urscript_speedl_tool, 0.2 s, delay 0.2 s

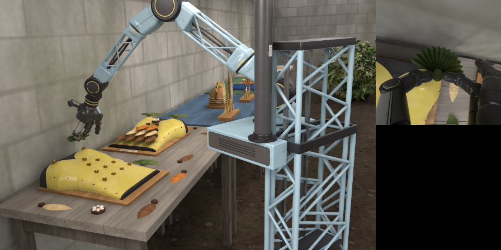R -503 448 1616, -39 89 24, 25 -15 96, 20, tips 0 -24 158, 30 94 176, 0 19 160, -30 94 176. Base. Camera 1399, -1 25 97, 100 4 0

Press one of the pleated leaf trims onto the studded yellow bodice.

speedl(in_tool([0.022, -0.025, 0.008, 0.03, -0.03, -0.05]), a=5)
rq_move(247)
set_thumb([0.000, 0.000, 0.000])
set_index([0.000, -0.005, 0.004])
set_middle([0.000, 0.000, -0.005])
set_ring([0.000, -0.005, 0.004])
set_base([0.000, 0.000, 0.00])
